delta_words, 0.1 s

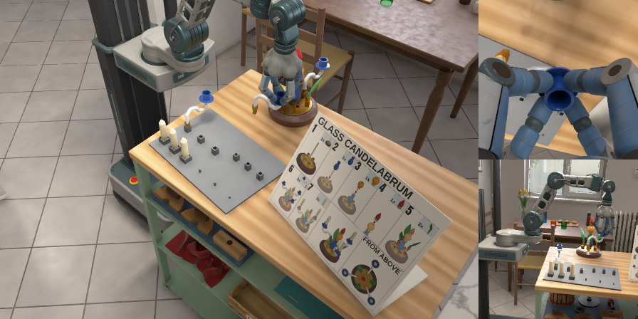R 117 846 1069, -1 100 0, 38 1 -93, 21, tips 0 -20 154, 21 0 155, 0 20 155, -19 0 155. Base. Camera 1042, 0 72 69, 100 0 0

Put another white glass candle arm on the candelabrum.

R right 33 near 6 cw 14 close 15t500525485i461500471m500460471r538500472
